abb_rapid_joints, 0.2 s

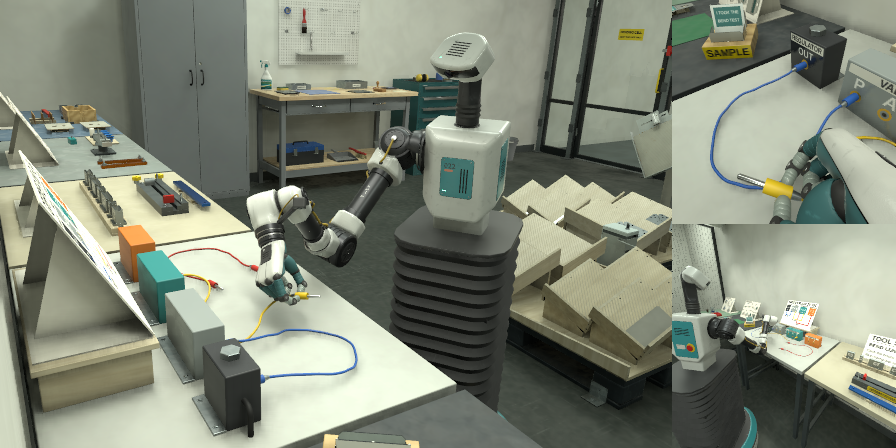R joints 43 17 96 47 -99 27, 590 -201 61, -17 58 -80, 98 5 -16, 2, tips 17 34 106, 19 58 108, 6 45 63, -10 43 56, -22 42 51. Torso joints 263. Base. Camera 1589 324 612, -87 -39 -32, -42 91 3
MoveAbsJ [43.0,16.5,96.2,46.5,-98.6,27.3], vmax, fine, tool0;
g_MoveTo 1.6;
Set_thumb [17.2,34.4,105.9];
Set_index [18.7,57.5,107.9];
Set_middle [6.3,44.5,62.8];
Set_ring [-10.0,43.1,56.3];
Set_little [-22.0,41.8,51.3];
Set_torso [263.1];
Set_base [0.0,0.0,0.0];

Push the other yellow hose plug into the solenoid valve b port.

MoveAbsJ [43.2,15.6,96.5,40.4,-97.5,35.5], vmax, fine, tool0;
g_MoveTo 0.4;
Set_thumb [19.8,53.7,94.9];
Set_index [22.3,39.0,95.8];
Set_middle [6.3,44.6,62.7];
Set_ring [-10.2,42.8,56.0];
Set_little [-21.4,41.3,50.8];
Set_base [0.0,-0.1,0.0];
